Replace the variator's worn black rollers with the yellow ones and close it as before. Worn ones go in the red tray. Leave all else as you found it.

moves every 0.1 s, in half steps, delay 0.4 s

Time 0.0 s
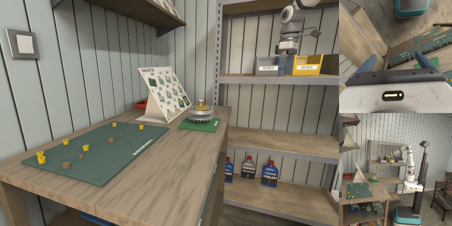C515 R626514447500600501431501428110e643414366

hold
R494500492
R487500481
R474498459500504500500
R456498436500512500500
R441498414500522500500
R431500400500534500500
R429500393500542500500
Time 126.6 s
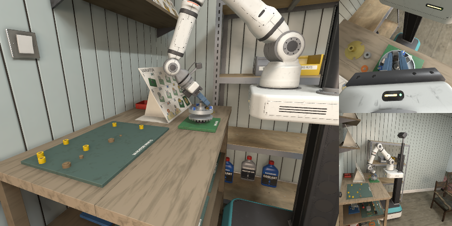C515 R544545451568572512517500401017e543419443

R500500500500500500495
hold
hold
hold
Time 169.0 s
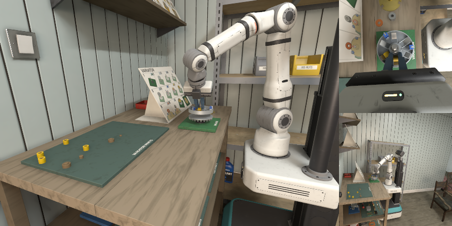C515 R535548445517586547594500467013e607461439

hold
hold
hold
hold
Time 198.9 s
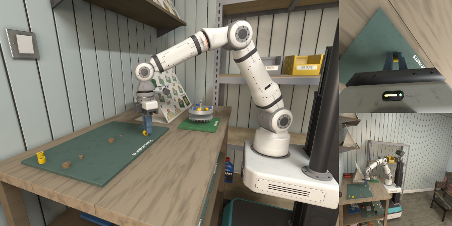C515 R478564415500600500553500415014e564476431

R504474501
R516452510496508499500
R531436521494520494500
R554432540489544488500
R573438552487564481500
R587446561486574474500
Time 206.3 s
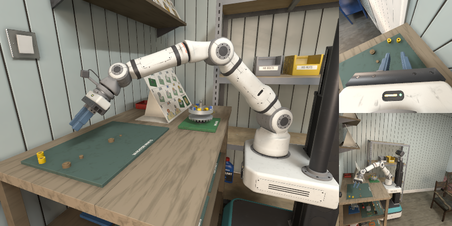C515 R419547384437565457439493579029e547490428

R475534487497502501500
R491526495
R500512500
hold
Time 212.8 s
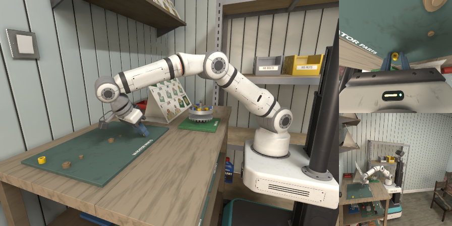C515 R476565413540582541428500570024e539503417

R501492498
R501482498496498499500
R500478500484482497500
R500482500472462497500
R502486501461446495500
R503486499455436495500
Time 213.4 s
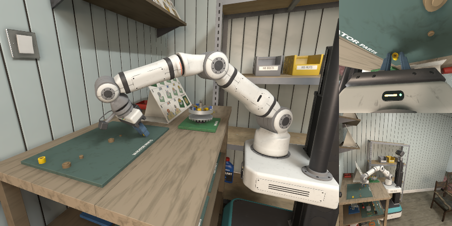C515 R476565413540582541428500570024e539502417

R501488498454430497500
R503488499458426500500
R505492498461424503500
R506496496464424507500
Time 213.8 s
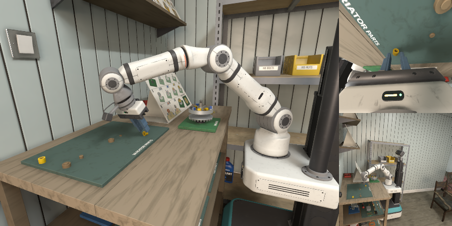C515 R476561413533588535413513548024e544496419

R506500496469426511500
R506504496473432512500
R506506496478442509500
R503506497484454509500
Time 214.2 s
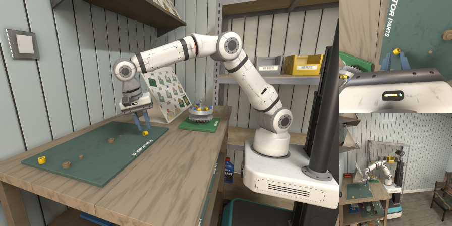C515 R476559413518596519403520490024e554485425

R503506499491468508500
R504504499494482504500
R501504498497492501500
hold
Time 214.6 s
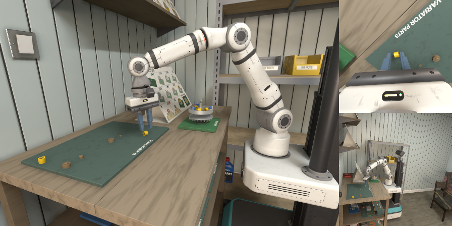C515 R478560412504600505420506441024e562478429

hold
hold
hold
R500508500500498500500
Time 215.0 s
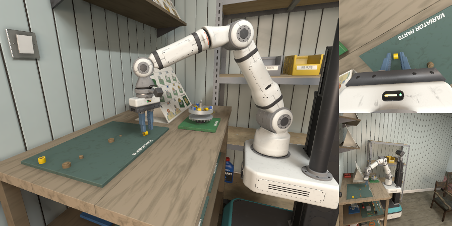C515 R478561411500600500430500428024e565476430

R500518500500496500500
R500518500
R500512500
R502506501
hold
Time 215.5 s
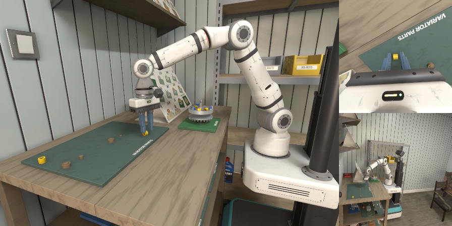C515 R478562411500600500431500428024e564476430

R500500500
R500500500500500500488
hold
hold
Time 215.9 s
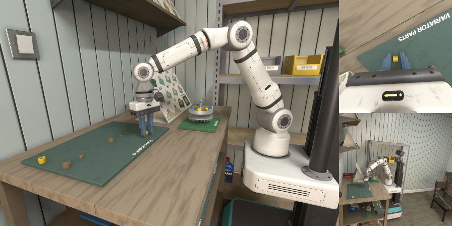C515 R478564411500600500432500427024e564477430

hold
hold
hold
R500488500
R503476503
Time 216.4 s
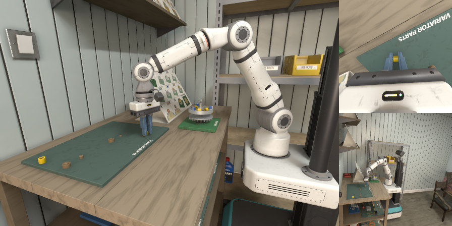C515 R478564411500600500432500427014e564477430

R517460512497504501500
R534448524495510502500
R558442541489526502500
R572444554482540502500
R581446559478550503500
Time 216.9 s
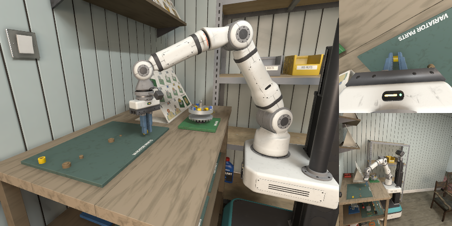C515 R478562412500600500432500427013e564476430

R583450560474554502500
R587454561473554497500
R586458563472554495500
R586460563471554492500
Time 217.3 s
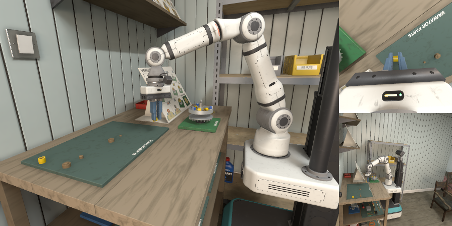C515 R490551420497600492420493441013e579468436

R586462563472552490500
R586468563472550488500
R585476561473546487500
R576490556477536488500
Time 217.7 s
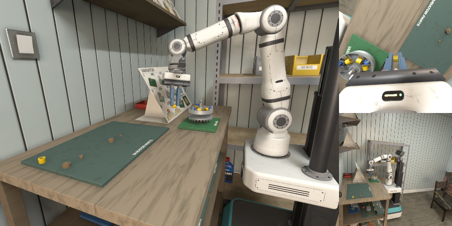C515 R508541433491596474403485480013e603462442

R564506547484524490500
R543524534492514493500
R525536519
R510534508499500497500
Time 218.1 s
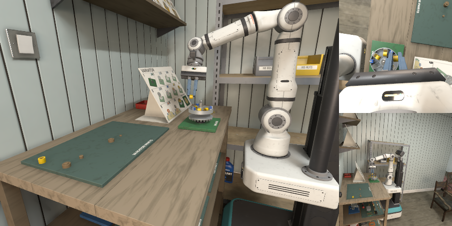C515 R525534445485590460402491516013e621461440

R503524503
R501512503
hold
R500500500
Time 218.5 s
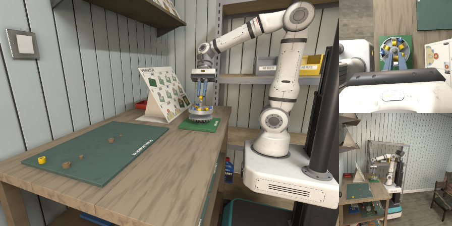C515 R537538454483587453406499533013e624461437

hold
hold
R500512500
R500524500
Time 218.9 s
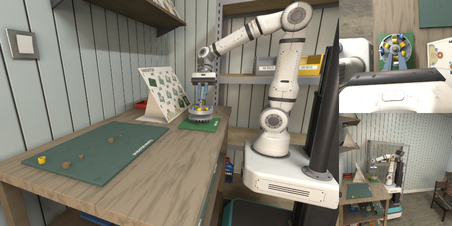C515 R538541454484586453405500533013e623461438

R500526500
R502522501
R502516501
R501510498
hold
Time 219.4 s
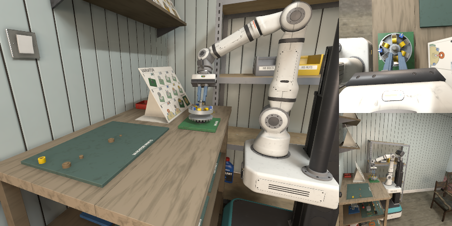C515 R538544454484586453405500533013e622461438

hold
R499500502
hold
R500500500500500500504
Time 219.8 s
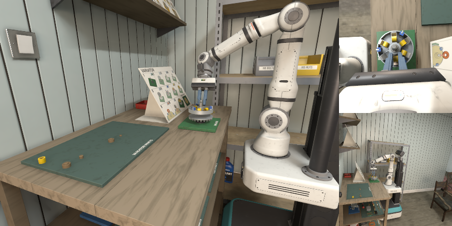C515 R538548454484586452405500532013e621461439

hold
hold
hold
hold
hold
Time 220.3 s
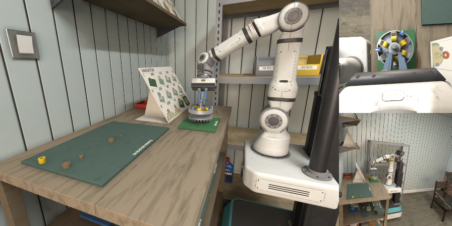C515 R538548454484587453405500532014e621461439

hold
hold
hold
hold
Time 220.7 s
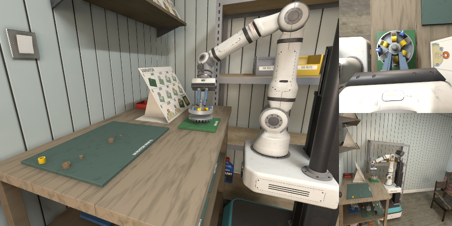C515 R538548454484587453405500532017e621461439

hold
hold
hold
hold
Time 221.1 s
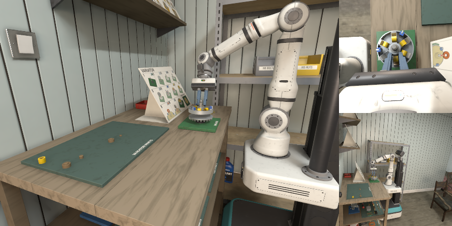C515 R538548454484587453405500532017e621461439

hold
R500488500
R500474500
R496454499
R490440492500500500512
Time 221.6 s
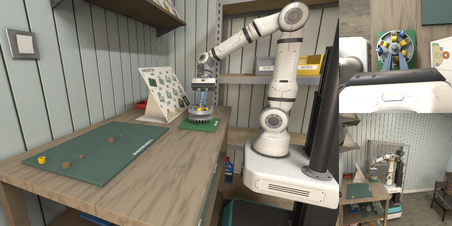C515 R538548454484587453405500532017e621461439

R471434480499502502500
R449438464497502501500
R423456448495506502500
R406476436494508504500
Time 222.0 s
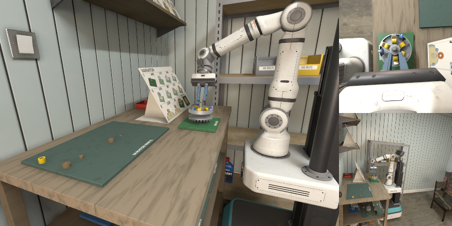C515 R537541454484587453405500533017e623461438

R399494430494510506500
R396508426493512508500
R396518426491514508500
R397520429491512508500
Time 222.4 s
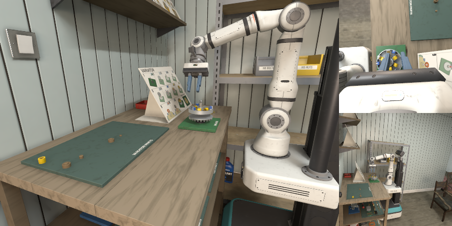C515 R524529445481585452407499536029e621461440

R397522431491512508500
R397522429489514509500
R397522429489514509500
R397522431491512508500
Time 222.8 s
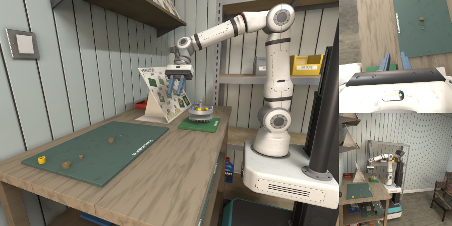C515 R502531429473582449410497543029e608461443

R397522431491512508500
R397522429489512509500
R397522429489512509500
R397522431489512507500
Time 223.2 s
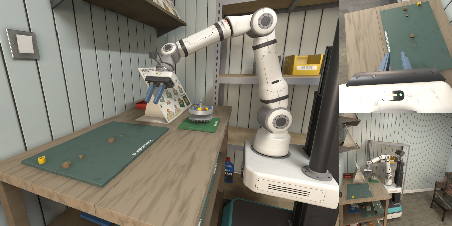C515 R480535414464577447414496551029e592464443

R397522431489512507500
R397522431489512509500
R397522431487512508500
R397524431487510506500
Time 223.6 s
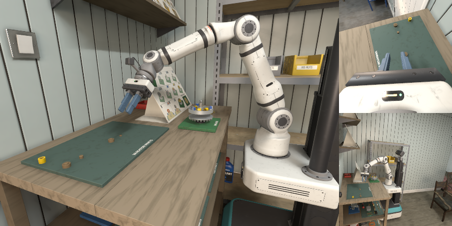C515 R458540398456571444419496559029e574470439

R397526431489510507500
R398528433491508508500
R405532438492506506500
R413538445
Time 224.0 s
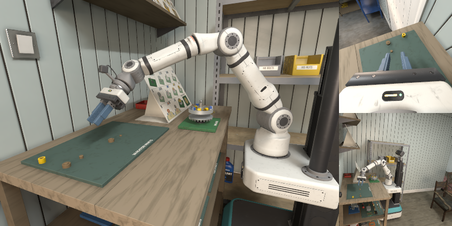C515 R436544383449564442424498565029e556482432

R435542456497504503500
R457544472
R478534490
R492526497
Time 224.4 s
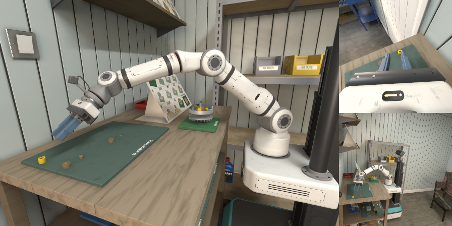C515 R417549370445559441427500568029e539500424

hold
R500504500500500500500
R499500502
hold
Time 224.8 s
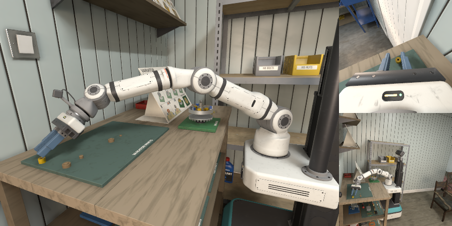C515 R407558363443557441428500570029e530515420

hold
hold
R498504506
R495508509
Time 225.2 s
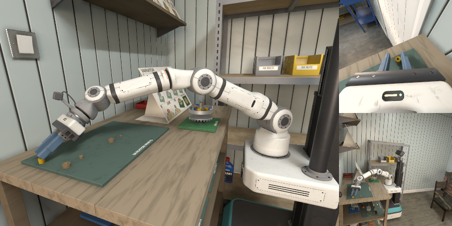C515 R407559364443557441428500570029e530516420

R495518509
R499524504
R500522500
R500516500
hold
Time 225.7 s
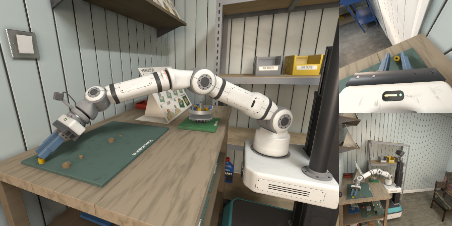C515 R406560365443557441428500570029e529517420

hold
hold
R502506501501500498485
hold
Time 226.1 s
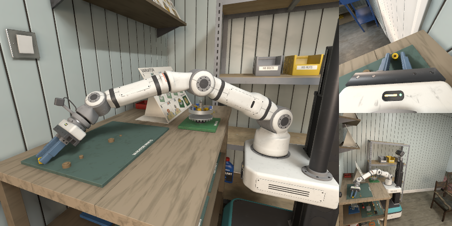C515 R406564365443557441428500570029e529518420

hold
hold
hold
R501506498
hold
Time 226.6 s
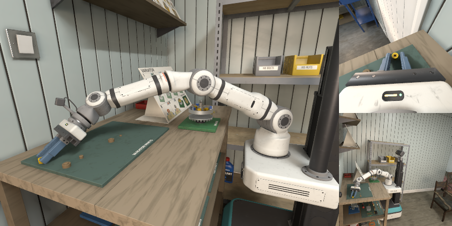C515 R406564365443557441428500570023e529517421

hold
R501496498
R501484498
R505468504
R514462513502498501500
R534464531512496502500
R555470550522494503500
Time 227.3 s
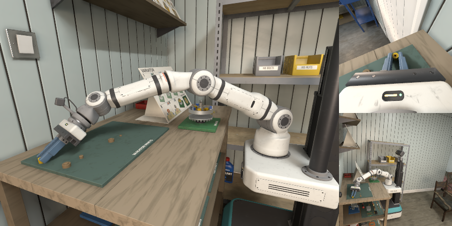C515 R406564365443557441428500570017e529518420

R576476568542486506500
R587488578561480508500
R593496580574474506500
R594498583578468501500
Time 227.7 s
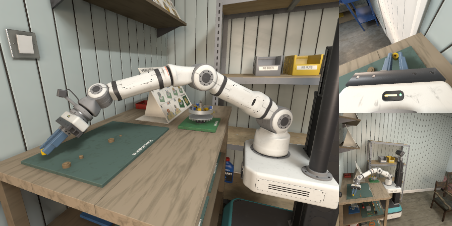C515 R409558368443559443427497569017e532510422

R592500584579466497500
R591502586578464493500
R594502585578462489500
R592504584575462484500
